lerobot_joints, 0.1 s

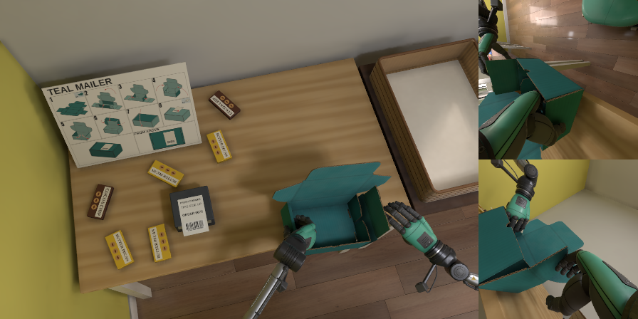R joints 40 48 -62 114 -64 -16 98, 533 -6 908, 73 44 -53, 26 53 80, 50, tips 15 14 124, 21 79 125, 4 80 125, -13 80 122, -27 82 109. L joints 41 70 -38 117 69 -59 -73, 520 280 882, 64 30 -71, 2 91 41, 3, tips 16 -39 123, 21 -59 126, 4 -55 123, -12 -51 120, -27 -55 109. Torso joints 226. Base. Camera 252 442 2121, 37 -2 -93, -5 -100 0
{"right_j1.pos": 40.1, "right_j2.pos": 47.8, "right_j3.pos": -61.6, "right_j4.pos": 113.5, "right_j5.pos": -63.7, "right_j6.pos": -16.0, "right_j7.pos": 97.6, "right_grip.pos": 52, "right_thumb_x.pos": 14.7, "right_thumb_y.pos": 14.3, "right_thumb_z.pos": 124.3, "right_index_x.pos": 20.9, "right_index_y.pos": 79.1, "right_index_z.pos": 125.4, "right_middle_x.pos": 3.9, "right_middle_y.pos": 79.6, "right_middle_z.pos": 125.1, "right_ring_x.pos": -12.8, "right_ring_y.pos": 79.9, "right_ring_z.pos": 121.7, "right_little_x.pos": -27.0, "right_little_y.pos": 82.3, "right_little_z.pos": 108.7, "left_j1.pos": 40.6, "left_j2.pos": 70.2, "left_j3.pos": -37.7, "left_j4.pos": 116.8, "left_j5.pos": 69.4, "left_j6.pos": -58.6, "left_j7.pos": -73.3, "left_grip.pos": 3, "left_thumb_x.pos": 16.3, "left_thumb_y.pos": -38.7, "left_thumb_z.pos": 122.8, "left_index_x.pos": 21.4, "left_index_y.pos": -58.9, "left_index_z.pos": 125.7, "left_middle_x.pos": 4.3, "left_middle_y.pos": -55.1, "left_middle_z.pos": 123.4, "left_ring_x.pos": -11.8, "left_ring_y.pos": -51.2, "left_ring_z.pos": 119.7, "left_little_x.pos": -27.1, "left_little_y.pos": -55.4, "left_little_z.pos": 109.5, "t1.pos": 226.1, "forward.pos": 0.0, "left.pos": 0.0, "turn_left.pos": 0.0}

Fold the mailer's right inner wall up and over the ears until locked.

{"right_j1.pos": 60.9, "right_j2.pos": 49.2, "right_j3.pos": -78.7, "right_j4.pos": 115.0, "right_j5.pos": -32.9, "right_j6.pos": -21.0, "right_j7.pos": 79.0, "right_grip.pos": 52, "right_thumb_x.pos": 14.7, "right_thumb_y.pos": 14.3, "right_thumb_z.pos": 124.3, "right_index_x.pos": 21.0, "right_index_y.pos": 79.4, "right_index_z.pos": 125.4, "right_middle_x.pos": 3.9, "right_middle_y.pos": 79.2, "right_middle_z.pos": 125.0, "right_ring_x.pos": -12.8, "right_ring_y.pos": 80.4, "right_ring_z.pos": 121.6, "right_little_x.pos": -27.1, "right_little_y.pos": 82.3, "right_little_z.pos": 108.7, "left_j1.pos": 37.1, "left_j2.pos": 71.8, "left_j3.pos": -37.2, "left_j4.pos": 114.9, "left_j5.pos": 72.5, "left_j6.pos": -52.4, "left_j7.pos": -75.3, "left_grip.pos": 0, "left_thumb_x.pos": 14.2, "left_thumb_y.pos": -73.9, "left_thumb_z.pos": 102.7, "left_index_x.pos": 19.4, "left_index_y.pos": -35.0, "left_index_z.pos": 114.7, "left_middle_x.pos": 4.5, "left_middle_y.pos": -48.5, "left_middle_z.pos": 119.5, "left_ring_x.pos": -11.7, "left_ring_y.pos": -49.9, "left_ring_z.pos": 119.2, "left_little_x.pos": -27.2, "left_little_y.pos": -55.4, "left_little_z.pos": 109.5, "t1.pos": 226.0, "forward.pos": 0.0, "left.pos": 0.0, "turn_left.pos": 0.0}
